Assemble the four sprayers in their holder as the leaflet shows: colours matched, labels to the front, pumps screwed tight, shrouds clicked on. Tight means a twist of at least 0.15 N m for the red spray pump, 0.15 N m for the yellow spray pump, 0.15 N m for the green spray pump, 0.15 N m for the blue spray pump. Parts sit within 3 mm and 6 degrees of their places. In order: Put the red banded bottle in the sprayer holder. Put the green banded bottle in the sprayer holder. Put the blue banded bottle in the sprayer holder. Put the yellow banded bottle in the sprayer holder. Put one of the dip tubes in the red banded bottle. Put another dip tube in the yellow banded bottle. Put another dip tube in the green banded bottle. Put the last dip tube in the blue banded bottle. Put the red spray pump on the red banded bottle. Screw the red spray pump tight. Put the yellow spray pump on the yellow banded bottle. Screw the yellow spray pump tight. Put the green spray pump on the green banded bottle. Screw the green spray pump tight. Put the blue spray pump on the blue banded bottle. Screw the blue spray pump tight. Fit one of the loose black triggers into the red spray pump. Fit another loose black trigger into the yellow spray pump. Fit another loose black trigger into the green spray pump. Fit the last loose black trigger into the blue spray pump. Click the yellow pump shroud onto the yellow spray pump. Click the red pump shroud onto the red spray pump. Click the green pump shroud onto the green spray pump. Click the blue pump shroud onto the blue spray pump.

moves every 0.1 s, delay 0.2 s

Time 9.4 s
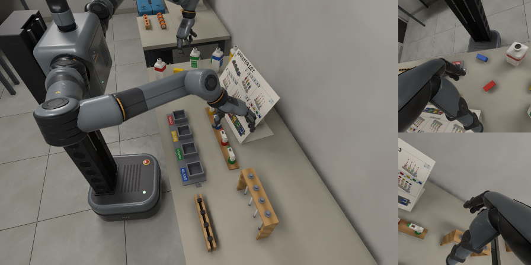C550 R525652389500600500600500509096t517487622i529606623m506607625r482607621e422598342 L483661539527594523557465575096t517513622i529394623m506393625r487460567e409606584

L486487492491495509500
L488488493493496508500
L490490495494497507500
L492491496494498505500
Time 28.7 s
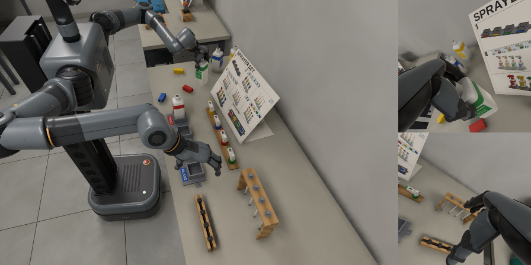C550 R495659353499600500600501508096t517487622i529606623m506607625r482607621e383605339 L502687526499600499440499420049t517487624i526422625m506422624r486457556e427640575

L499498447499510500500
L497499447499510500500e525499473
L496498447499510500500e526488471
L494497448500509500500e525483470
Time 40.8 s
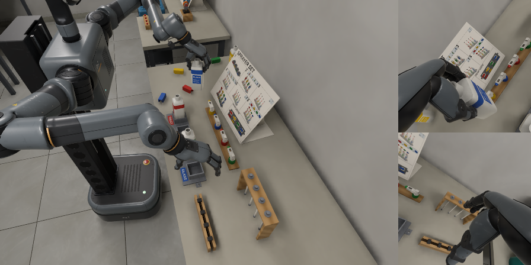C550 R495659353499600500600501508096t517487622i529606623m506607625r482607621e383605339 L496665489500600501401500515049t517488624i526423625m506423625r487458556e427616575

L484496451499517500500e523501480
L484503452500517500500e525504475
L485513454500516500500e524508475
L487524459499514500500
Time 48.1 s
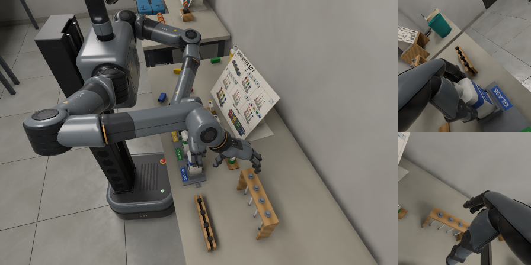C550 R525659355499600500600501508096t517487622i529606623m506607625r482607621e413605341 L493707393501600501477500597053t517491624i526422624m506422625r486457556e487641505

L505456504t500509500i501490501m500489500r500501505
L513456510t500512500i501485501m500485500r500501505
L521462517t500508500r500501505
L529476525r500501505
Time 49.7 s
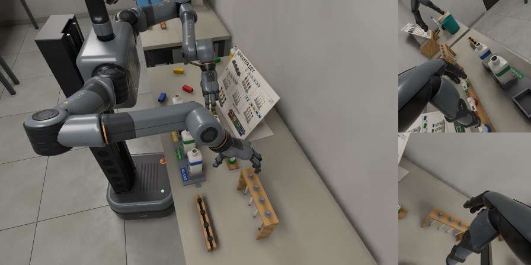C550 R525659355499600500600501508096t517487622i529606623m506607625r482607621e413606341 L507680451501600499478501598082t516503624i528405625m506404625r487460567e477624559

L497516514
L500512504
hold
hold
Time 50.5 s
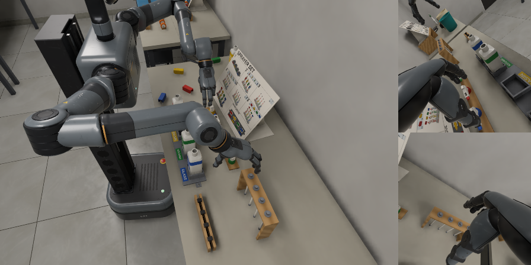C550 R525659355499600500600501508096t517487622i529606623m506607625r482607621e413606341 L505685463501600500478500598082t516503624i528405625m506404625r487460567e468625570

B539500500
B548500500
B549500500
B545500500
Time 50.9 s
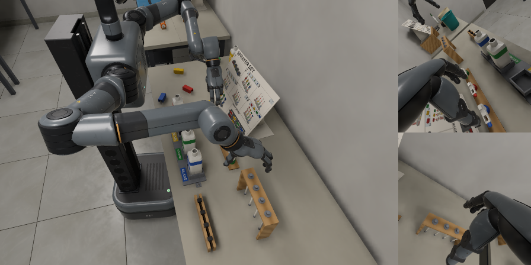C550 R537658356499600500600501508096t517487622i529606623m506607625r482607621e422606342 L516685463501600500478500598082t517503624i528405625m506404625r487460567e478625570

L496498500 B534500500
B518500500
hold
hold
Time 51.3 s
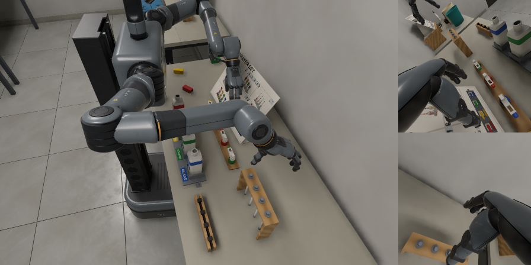C550 R556659357498600500600502508096t517487622i529606623m506607625r482607621e442606344 L535686465500600500478500598082t516503624i528405625m506404625r487460567e497625572

hold
hold
hold
hold
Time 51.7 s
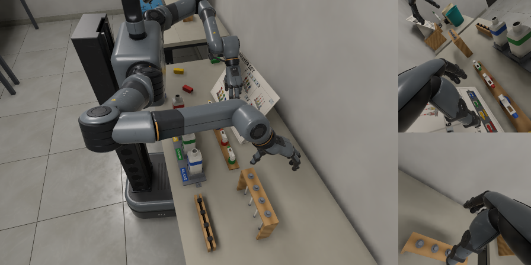C550 R555658357499600500600501508096t517487622i529606623m506607625r482607621e443606344 L534685465501600500478500598082t517503624i528405625m506404625r487460567e498625572

hold
hold
hold
L501499501
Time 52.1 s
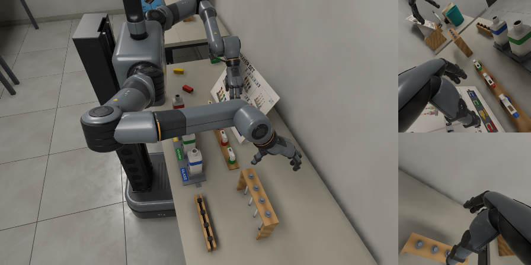C550 R555659357499600500600501508096t517487622i529606623m506607625r482607621e443606344 L535685465501600500478500598082t516503624i528405625m506404625r487460567e498625572

L500494508
L499487517
L499485530
L499486543
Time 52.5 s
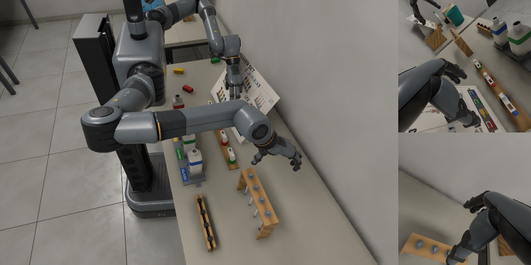C550 R556659357499600500600501508096t517487622i529606623m506607625r482607621e443606344 L535683468501600500478500598082t517503624i528405625m506404625r487460567e497624573

L499489549
L500490551
L500491552
L499491552
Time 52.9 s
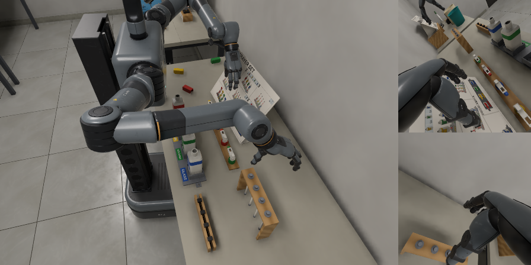C550 R555659357499600500600501508096t517487622i529606623m506607625r482607621e443606344 L534678486501600500478501598082t517503624i528405625m506404625r487460567e483619583

L499491552
L499491552
L500491552
L501491552
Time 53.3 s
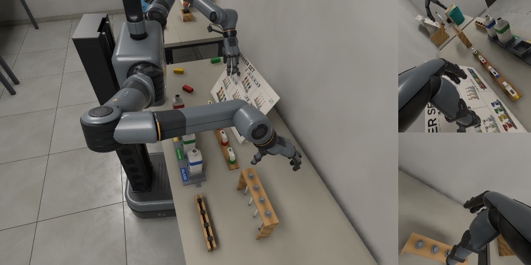C550 R555659357499600500600501508096t517487622i529606623m506607625r482607621e443606344 L534674509502600500478501598082t517503624i528405625m506404625r487460567e465613589

L501491552
L502491552
L503491552
L504491552
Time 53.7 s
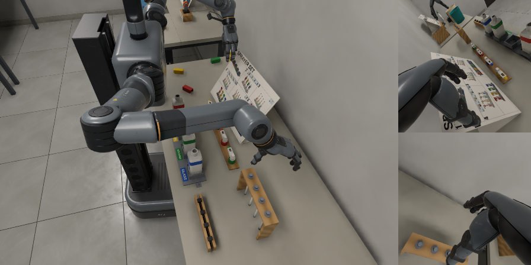C550 R555659357499600500600501508096t517487622i529606623m506607625r482607621e443606344 L534669532502600500478501598082t517503624i528405625m506404625r487460567e452609590

L506491552
L508491551
L510491551
L513491550
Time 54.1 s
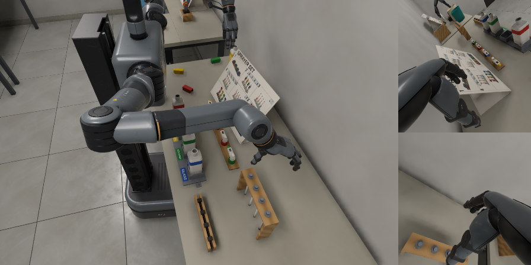C550 R555659357499600500600501508096t517487622i529606623m506607625r482607621e443606344 L536665555501600500478501598082t517503624i528405625m506404625r487460567e447607590

L518492547e521506501
L523494545
L527501542
L528513538
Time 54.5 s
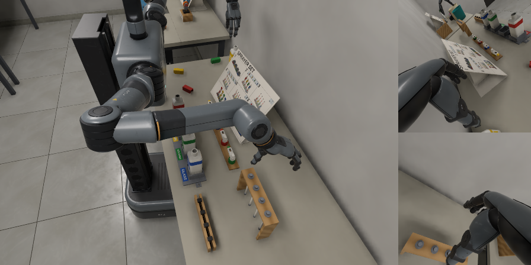C550 R555659357499600500600501508096t517487622i529606623m506607625r482607621e443605344 L543661577501600499478501598082t517503624i528405625m506404625r487460567e452609590

L524528529
L517541521
L510547513e517515496
L505548507
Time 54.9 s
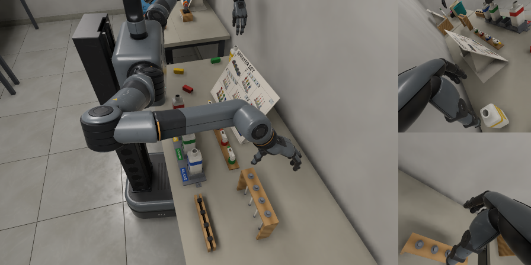C550 R555659357499600500600501508096t517487622i529606623m506607625r482607621e443605344 L553669592501600499478501598082t517503624i528405625m506404625r487460567e467616589

L503539502
L501528500
L500514500
hold
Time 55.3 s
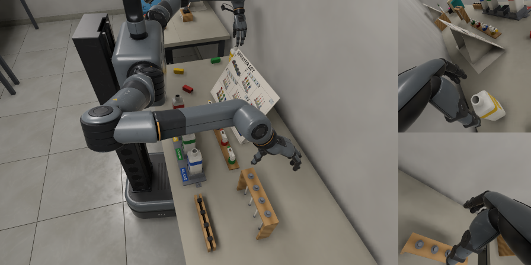C550 R555659357499600500600501508096t517487622i529606623m506607625r482607621e443605344 L556688595501600500478500598082t517503624i528405625m506404625r487460567e474623588

hold
L500500500501500500500
L500500500
hold
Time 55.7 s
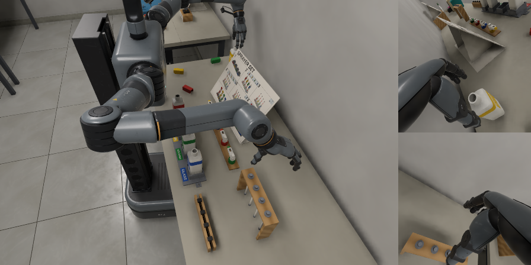C550 R555659357499600500600501508096t517487622i529606623m506607625r482607621e443605344 L555690595501600500478500598082t517503624i528405625m506404625r487460567e474624588

L500500500t500498500m500502500
L499505500t500496500i500503500m500505500
L499512499t500496500
L499521499t500496500m500505500
L499527500t500496500i500502500m500505500
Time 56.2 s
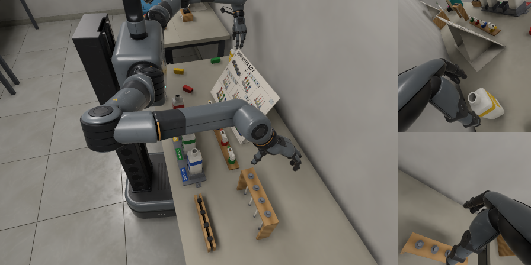C550 R555659357499600500600501508096t517487622i529606623m506607625r482607621e443605344 L555691595501600501478499598079t517501624i528405625m506406625r487460567e474624588

L500529500t500496500i500502500m500505500
L500528500t500496500m500505500
L500522500t500496500i500502500m500505500
L500515500t500496500i500502500m500505500
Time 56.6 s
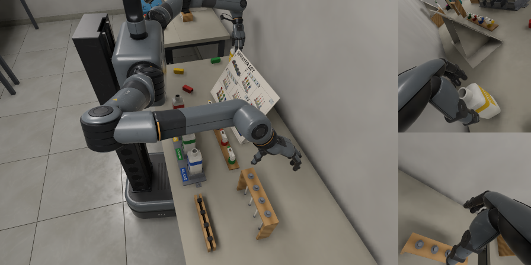C550 R555659357499600500600501508096t517487622i529606623m506607625r482607621e443605344 L555702595501600501478499598069t517496624i528408625m506412625r487460567e476629587

L500507500t500496500m500505500e502500499
Lt500496500i500502500m500505500
Lt500496500i500502500m500505500
Lt500496500i500502500m500505500
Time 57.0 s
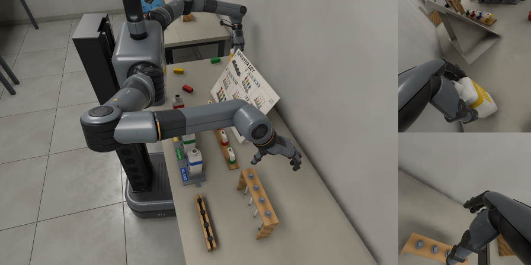C550 R555659357499600500600501508096t517487622i529606623m506607625r482607621e443606344 L555710595501600501478499598061t517492624i527411625m506418625r487460567e478632586

Lt500501500i500502500m500500499
Li500503500
hold
Li500503499
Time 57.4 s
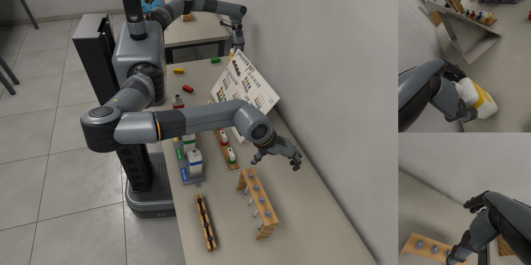C550 R555659357499600500600501508096t517487622i529606623m506607625r482607621e443606344 L555709595501600501478499598057t517490624i527413625m506421625r487460567e478632586

Li500503500
Li500504500m500500501
Li500505500
hold
Li500505500
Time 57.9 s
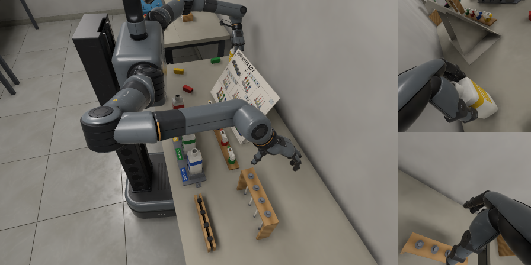C550 R555659357499600500600501508096t517487622i529606623m506607625r482607621e443606344 L555709595501600501478499598056t517491624i527418625m506420625r487460567e478632586

Li500505500
Li500501500m500501500
Lt501487499i500504499m500506498r500500499
Lt501475497i499509498m500512497r500500497
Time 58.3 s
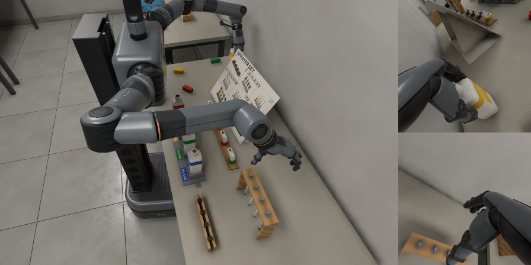C550 R555659357499600500600501508096t517487622i529606623m506607625r482607621e443606344 L555709595501600501478499598054t517492624i526423625m506420625r487460567e478632586

Lt502468494i499514497m500514496
Li499515498r500500497
L500498500t503469494i499517497m500516496r500500497
L500489500r500500497
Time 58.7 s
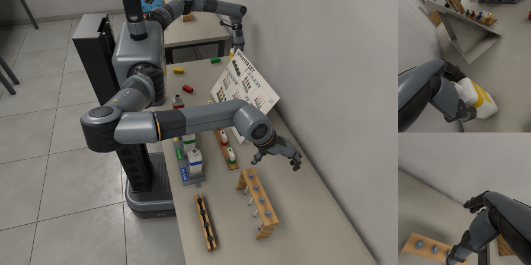C550 R555659357499600500600501508096t517487622i529606623m506607625r482607621e443606344 L555709595501600501478499598049t516488623i526422624m506422624r487460564e478632586

L499477500r500500497
L498464499
L497454497r500500497
L494449496
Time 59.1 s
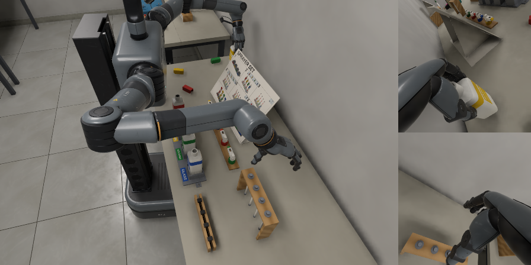C550 R555659357499600500600501508096t517487622i529606623m506607625r482607621e443606344 L555702595501600501478499598049t516488624i526423625m506423624r487460561e476630587

L491450494499501500500e482476503
L487451490r500499498
L482454486
L475460482
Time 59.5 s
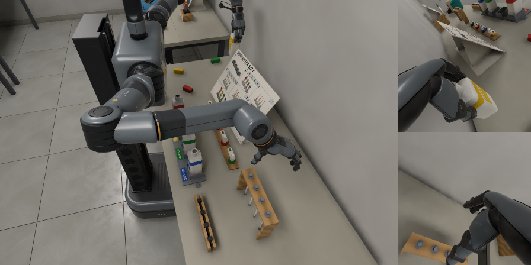C550 R555659357499600500600501508096t517487622i529606623m506607625r482607621e443606344 L552680592502600501479500598049t516488624i526423625m506423624r487460558e469620589

L469467477r500498499
L464477473499499500500
L461487469
L464493463
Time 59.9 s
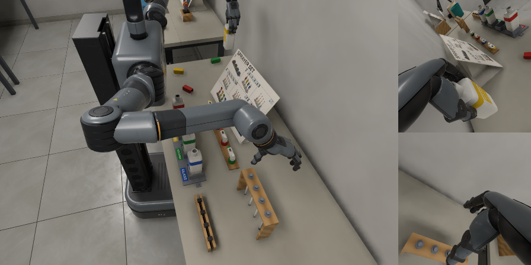C550 R555659357499600500600501508096t517487622i529606623m506607625r482607621e443605344 L540664584502600501479499598049t516488624i526423625m506423624r486458556e455611590

L470496458
L478497454
L485496451
L491496449
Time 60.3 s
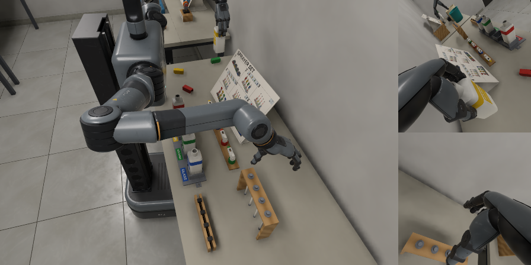C550 R555659357499600500600501508096t517487622i529606623m506607625r482607621e443605344 L525661567502600501478500597049t516488624i526423625m506423624r486457556e437603588

L495496448499499501500t504468494
L499495447
L503495447
L505496448
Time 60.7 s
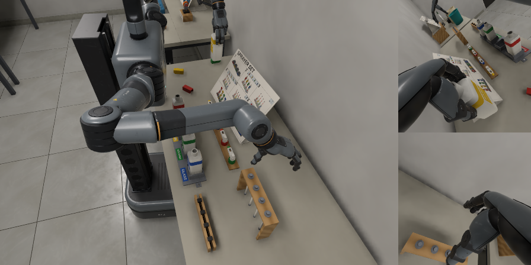C550 R555659357499600500600501508096t517487622i529606623m506607625r482607621e443605344 L522659544501600501477500597049t516489624i526423625m506423624r486457556e433601586

L507496449
L509496449500499499500
L510496448
L511496448e546511500
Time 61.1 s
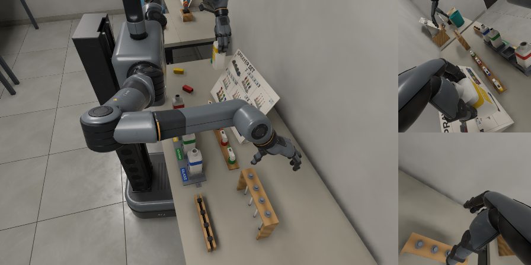C550 R555659357499600500600501508096t517487622i529606623m506607625r482607621e443605344 L524657521500600501477499597049t517489624i526423625m506423624r486457556e443604588

L512496449e549510495
L513497448e552510490
L513499448
L512502449499499499500
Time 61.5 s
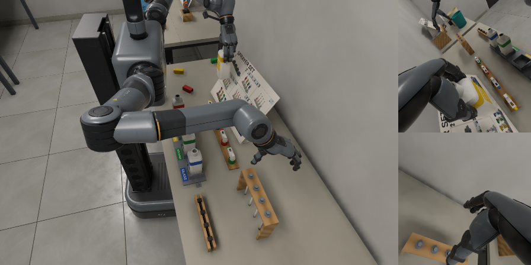C550 R555659357499600500600501508096t517487622i529606623m506607625r482607621e443605344 L529655498501600501476499597049t517489624i526423625m506423624r486457556e463609588

L512505449
L512511450
L512517452e541507469
L511526457
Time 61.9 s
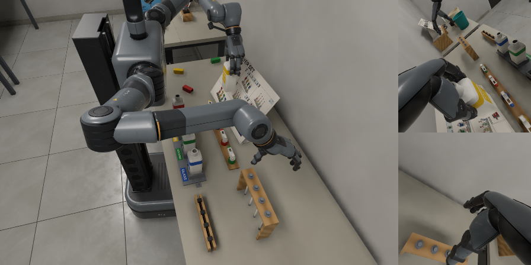C550 R555659357499600499600501508096t517487622i529606623m506607625r482607621e443605344 L534657475501600501475500597049t517489624i526423625m506423624r486457556e486613580

L509534463
L507541473
L505544483
L502539492
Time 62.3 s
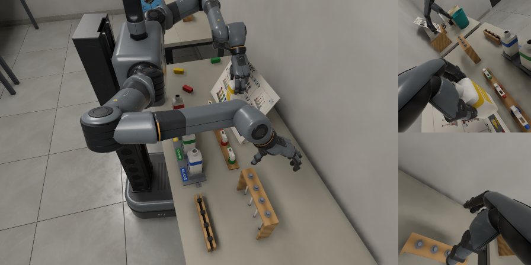C550 R555659357499600500600501508096t517487622i529606623m506607625r482607621e443606344 L538669457500600500476500597049t517489624i526423625m506423624r486457556e502619567

L501529498
L501516501
hold
hold
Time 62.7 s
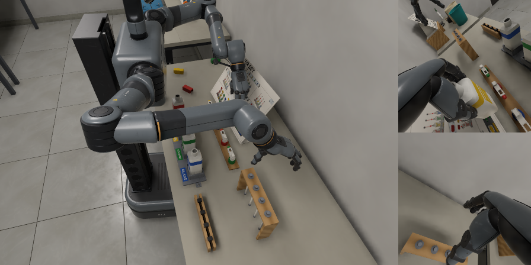C550 R555659357499600500600501508096t517487622i529606623m506607625r482607621e443606344 L539684454501600500475500597049t517489624i526423625m506423624r486457556e506627563

hold
hold
B493500500
B481500500
B468500500
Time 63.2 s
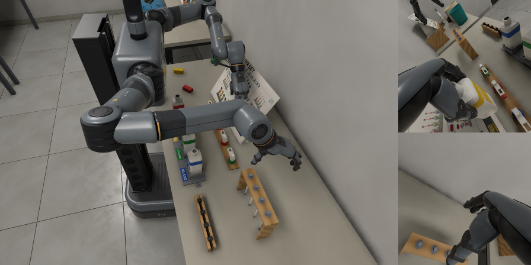C550 R555659357499600500600501508096t517487622i529606623m506607625r482607621e443606344 L539684454501600500475500597049t517489624i526423625m506423624r486457556e506628563

B457500499
B448500499
B442500499
B439500499
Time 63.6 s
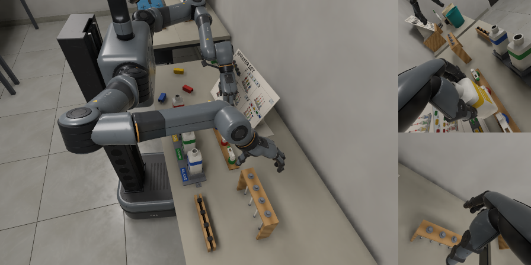C550 R540659356499600500600501508096t517487622i529606623m506607625r482607621e430606343 L524684452501600500475500597049t517489624i526423625m506423624r486457556e493628562

B440500499
B443500500
B448500500
B456500500
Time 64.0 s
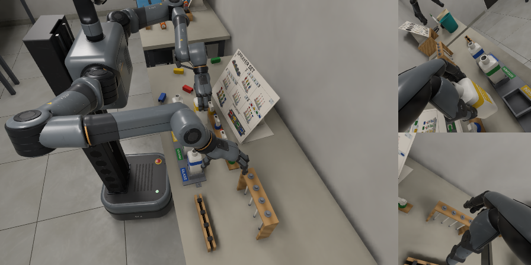C550 R512659353499600500600501507096t517487622i529606623m506607625r482607621e403606341 L497684450501600500476500597049t517489624i526423625m506423624r486457556e467628559

B467500500
B480500500
hold
hold
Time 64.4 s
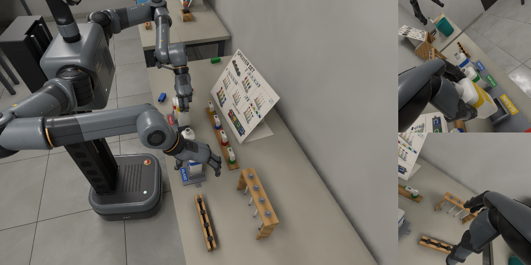C550 R494658352499600500600501507096t517487622i529606623m506607625r482607621e384606339 L478684449502600500476500597049t517489624i526423625m506423624r486457556e448628558

hold
hold
hold
hold
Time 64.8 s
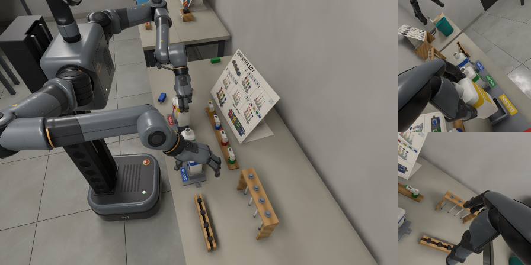C550 R495659352499600500600501507096t517487622i529606623m506607625r482607621e382606339 L479685449501600500476500597049t517489624i526423625m506423624r486457556e446628558

hold
L501501500
hold
hold
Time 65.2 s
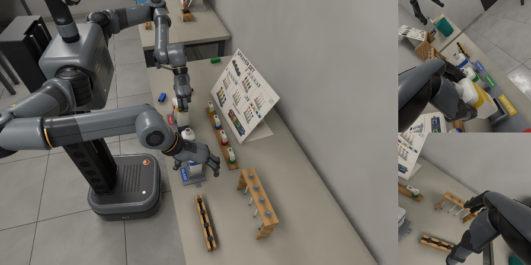C550 R494659352499600500600501507096t517487622i529606623m506607625r482607621e382606339 L479684449501600500476500597049t517489624i526423625m506423624r486457556e446628558

L499510501
L500522502
L501526501
L501524501501499500500
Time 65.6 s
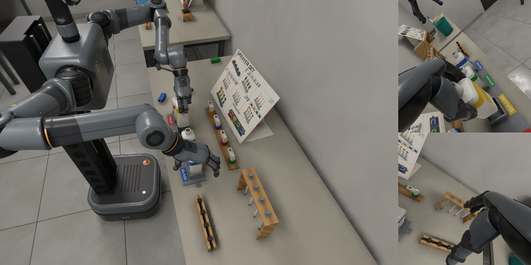C550 R494659352499600500600501507096t517487622i529606623m506607625r482607621e382606339 L478688449501600500476500597049t517489624i526423625m506423624r486457556e446629558

L500515501
hold
hold
hold
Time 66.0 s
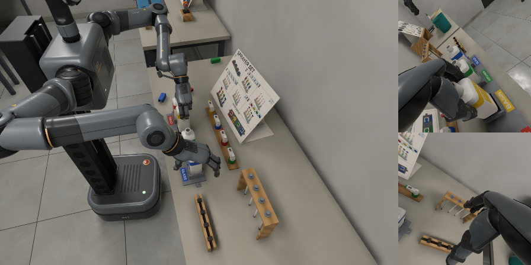C550 R495659352499600500600501507096t517487622i529606623m506607625r482607621e382606339 L479696449501600501475499597049t517489624i526423625m506423624r486457556e446634557

L501500499499501500500
hold
L500500499500501500500
L500501499
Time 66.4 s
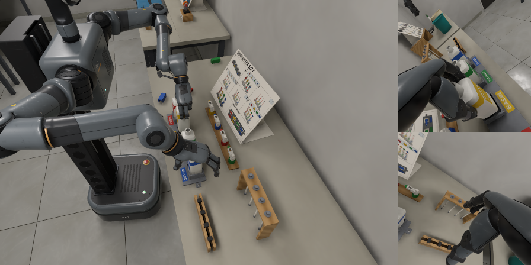C550 R494659352499600500600501507096t517487622i529606623m506607625r482607621e382606339 L479696449501600500476500597049t517489624i526423625m506423624r486457556e446635557

L500504499
L500507500
L500509501
L500511500
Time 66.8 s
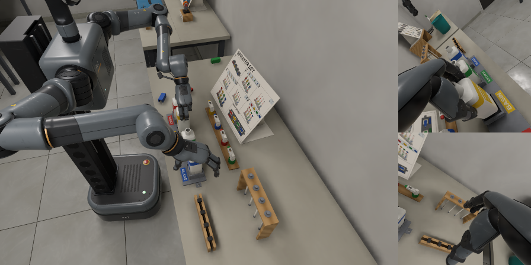C550 R494659352499600500600501507096t517487622i529606623m506607625r482607621e382606339 L479697448501600500476500597049t517489624i526423625m506423624r486457556e446635556

L500514500500501500500
L500516500
L500516500
L500513500
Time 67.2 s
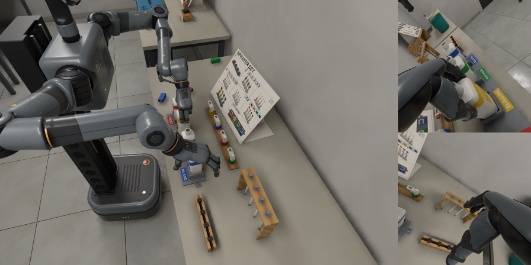C550 R494659352499600500600501507096t517487622i529606623m506607625r482607621e382606339 L479703448501600500477500597049t517489624i526423625m506423624r486457556e446638556

hold
L499502500
hold
hold
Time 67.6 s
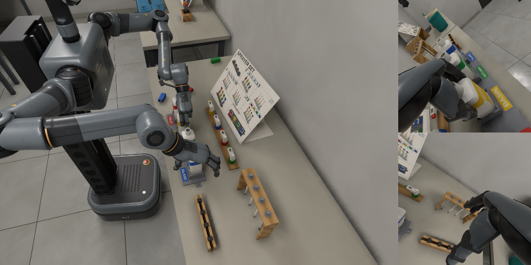C550 R494659352499600500600501507096t517487622i529606623m506607625r482607621e382606339 L479707448501600501477500597049t517489624i526423625m506423624r486457556e446641555

Rm500499500
Rm500485500r501492501
Rm500453486r503463497
Ri500499500m500444466r505437472
Rm500456454r504445451
